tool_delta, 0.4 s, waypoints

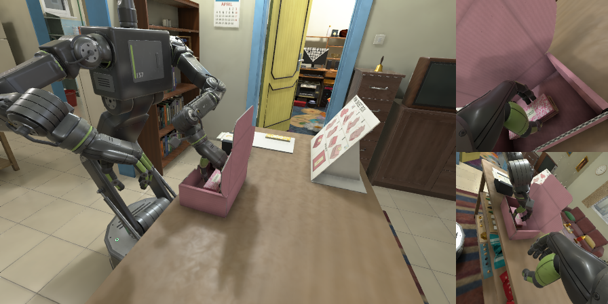R -213 314 438, 8 100 4, 89 -9 45, 31, tips 15 23 124, 21 70 125, 4 70 125, -13 70 121, -27 72 109. L -25 429 627, 2 100 4, -94 0 33, 40, tips 14 -18 124, 24 -74 125, 6 -73 125, -10 -43 56, -22 -42 51. Base. Camera 1240, 2 45 89, 100 -5 0

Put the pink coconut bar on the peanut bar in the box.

R500500500500500499499t500500500i500500500m500499500l500499500 L500499500500500500498t500501500i500499500m500499500r500500500l501501501 B500500500
